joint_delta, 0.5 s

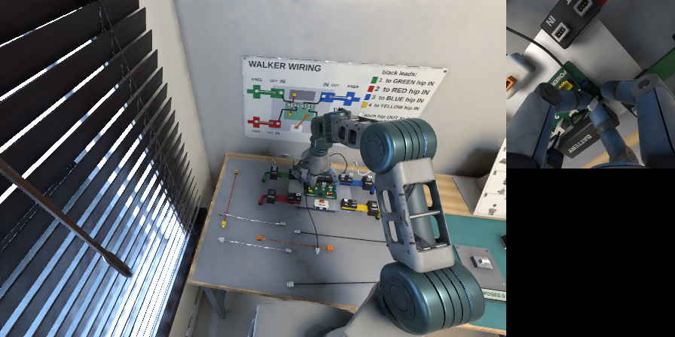R joints 38 -60 47 82 0 52 20, 620 73 92, 0 0 -100, 100 5 0, 2, tips 0 -13 155, 30 0 157, 0 9 156, -102 0 153. Torso joints 577. Base. Camera 17 178 805, 65 13 -75, 19 -98 0

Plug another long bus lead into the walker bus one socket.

R499502507499500494499498t500519489i500500500m500468476r500500500 B500500500
